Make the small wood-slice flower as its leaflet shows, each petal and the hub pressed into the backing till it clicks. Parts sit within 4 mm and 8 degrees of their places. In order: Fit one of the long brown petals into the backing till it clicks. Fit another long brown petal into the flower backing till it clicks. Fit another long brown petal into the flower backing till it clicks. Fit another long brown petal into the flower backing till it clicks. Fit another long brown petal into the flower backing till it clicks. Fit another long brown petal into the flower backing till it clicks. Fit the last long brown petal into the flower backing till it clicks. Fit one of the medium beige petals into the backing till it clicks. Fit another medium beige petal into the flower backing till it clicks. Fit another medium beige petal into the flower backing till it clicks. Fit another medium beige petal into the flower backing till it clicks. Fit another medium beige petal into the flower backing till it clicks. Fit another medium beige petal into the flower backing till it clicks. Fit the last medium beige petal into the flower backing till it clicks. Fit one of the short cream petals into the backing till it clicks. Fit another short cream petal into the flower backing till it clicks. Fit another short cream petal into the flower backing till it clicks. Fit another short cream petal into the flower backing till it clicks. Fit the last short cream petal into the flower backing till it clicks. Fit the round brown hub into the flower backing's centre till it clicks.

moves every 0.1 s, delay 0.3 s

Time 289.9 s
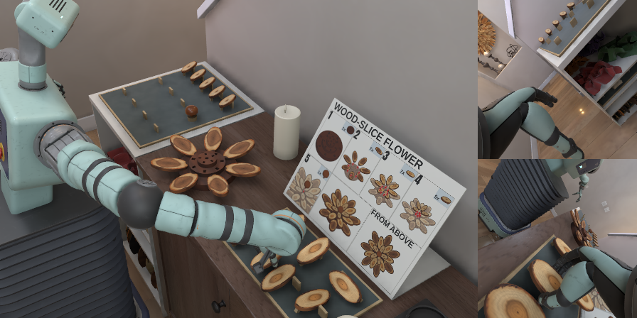C538 R514736464520597513446500584041t513509605i518562605m504563606e453670437 L328749660501600500415500448081t513510603i518411604m503410605e265707590

Ri500480495
hold
R499497500
R499490499
R499480500
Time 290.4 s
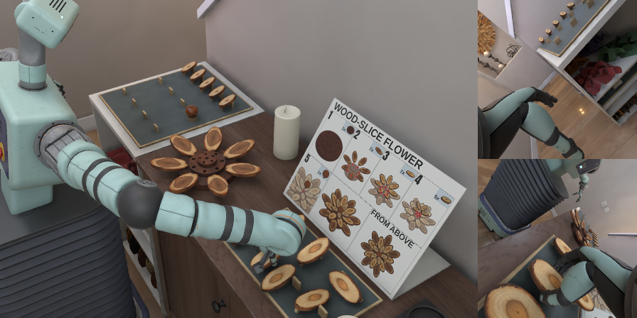C538 R514736464520597513446500584039t512511605i519562605m503562605e453670437 L328749660501600500415500448081t513510603i518411604m503410605e265707590

R499469501
R497462505500499499500
R493464519500498498500
R489471533499496498500
R486483543499495497500
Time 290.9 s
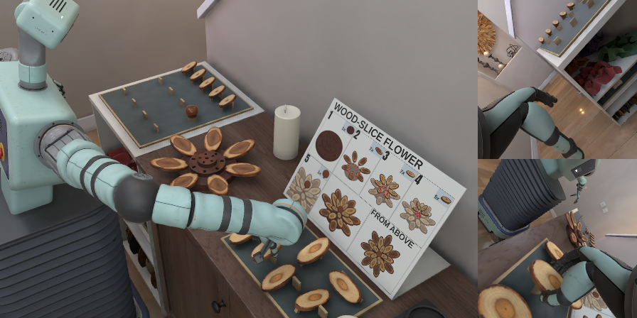C538 R514724465521597513445501584039t512511605i519562605m503562605e451663437 L328749660501600500415500448081t513510603i518411604m503410605e265707590

R484494548500495497500
R484498549500494497500
R484498549500494496500
R484499549501494496500
R484499549501494496500
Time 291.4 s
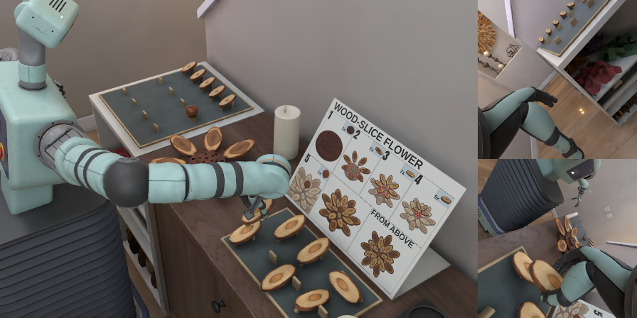C538 R507717488525596512438506578039t512511605i519562605m503562605e449657438 L328750660501600500415500448081t513510603i518411604m503410605e265707590

R484499550501494496500
R485499550501494497500
R485499550501494497500e523528514
R484498549501494496500
R484498549501494496500
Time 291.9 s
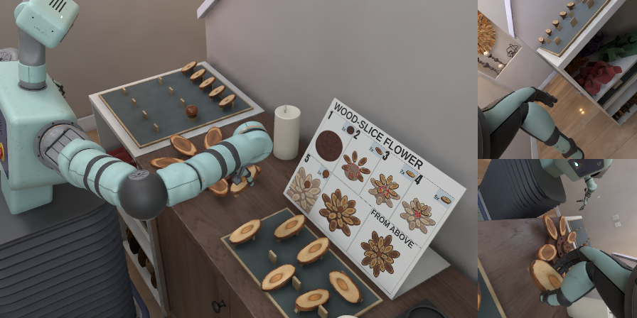C538 R499717516530594515430511571039t512511605i519562605m503562605e457670440 L327750660501600500415500448081t513510603i518411604m503410605e265707590

R484499549501494496500
R484499549501494496500
R484499549501494496500
R484499549501495496500
R484499547502495496500
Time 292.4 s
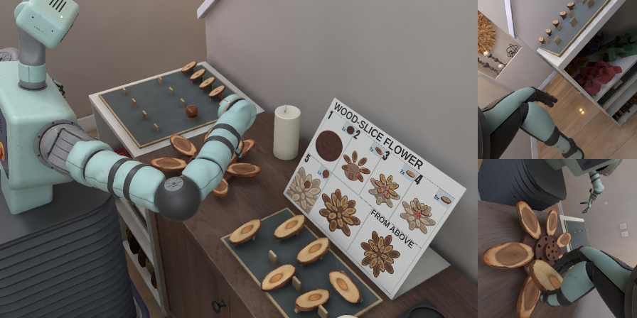C538 R491717543535592519424516562039t512511605i519562605m503562605e470682456 L328750660501600500415500448081t513510603i518411604m503410605e265707590

R486503542502495497500
R489509534501496498500
R494513519501497498500
R498514505
R499509499
